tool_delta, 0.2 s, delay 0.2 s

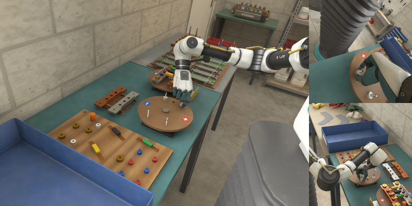R 185 532 805, 0 100 0, 8 0 -100, 7, tips 16 32 125, 15 62 126, 7 45 63, -10 43 56, -22 42 51. Base. Camera 598, 7 56 82, 99 -12 0

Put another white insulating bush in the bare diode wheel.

R482506465500500510508t500495500i500506500m500499506r501498505l501498505 B500500500
